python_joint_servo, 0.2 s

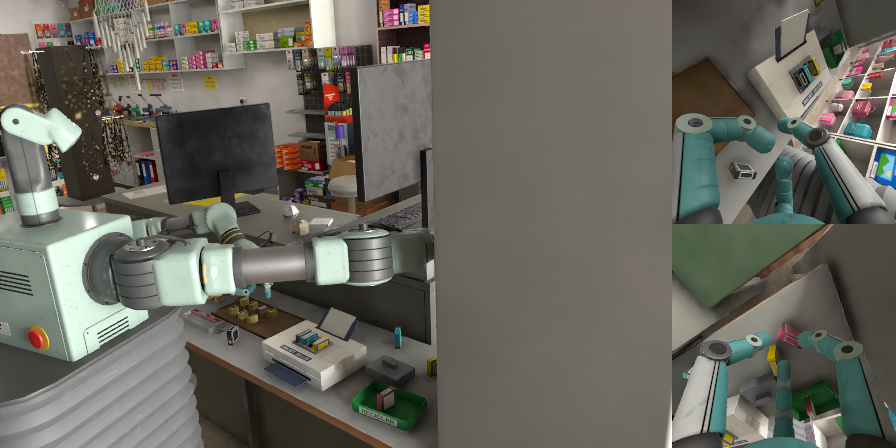R joints 91 64 -104 49 -111 96 -58, 493 -632 76, 0 0 -100, -97 -24 0, 37, tips 0 -26 147, 23 13 147, -23 13 147. L joints 73 12 -75 85 -100 76 -65, 462 -147 130, -23 -67 -70, -23 -67 71, 10, tips 0 0 146, 16 -9 108, -17 -10 108. Torso joints 254. Base. Camera -584 -924 699, 84 45 -30, 45 -89 -7
right.servo_j([1.592, 1.109, -1.809, 0.864, -1.930, 1.683, -1.013])
right.gripper.move(0.037)
right.move_thumb(0.000, -0.026, 0.147)
right.move_index(0.023, 0.013, 0.147)
right.move_middle(-0.023, 0.013, 0.147)
left.servo_j([1.279, 0.205, -1.309, 1.490, -1.737, 1.330, -1.128])
left.gripper.move(0.010)
left.move_thumb(0.000, 0.000, 0.146)
left.move_index(0.016, -0.009, 0.108)
left.move_middle(-0.017, -0.010, 0.108)
torso.move(0.254)
base.move(0.000, 0.000, 0.000)

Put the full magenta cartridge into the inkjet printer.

right.servo_j([1.535, 1.105, -1.790, 0.853, -1.903, 1.631, -0.998])
right.gripper.move(0.036)
right.move_index(0.022, 0.014, 0.147)
right.move_middle(-0.022, 0.013, 0.147)
left.move_thumb(0.000, 0.000, 0.147)
left.move_middle(-0.016, -0.009, 0.109)
